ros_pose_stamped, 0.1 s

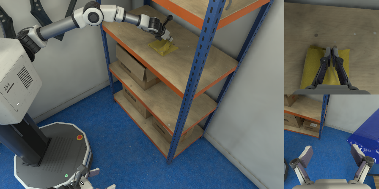R 598 -322 934, 63 57 -52, 76 -57 30, 96. L 809 541 998, 47 51 -72, 73 -68 0, 3. Camera 761 -546 1763, -7 63 -78, 99 12 1
right_pose: {position: {x: 0.5983, y: -0.3218, z: 0.9335}, orientation: {x: -0.745, y: -0.453, z: -0.480, w: 0.090}}
right_gripper: {position: 0.0960}
left_pose: {position: {x: 0.8091, y: 0.5410, z: 0.9981}, orientation: {x: -0.849, y: -0.372, z: -0.344, w: 0.149}}
left_gripper: {position: 0.0034}

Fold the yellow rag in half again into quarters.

right_pose: {position: {x: 0.5980, y: -0.3217, z: 0.9337}, orientation: {x: -0.745, y: -0.453, z: -0.481, w: 0.090}}
left_pose: {position: {x: 0.8057, y: 0.5454, z: 0.9833}, orientation: {x: -0.849, y: -0.373, z: -0.343, w: 0.150}}
left_gripper: {position: 0.0000}
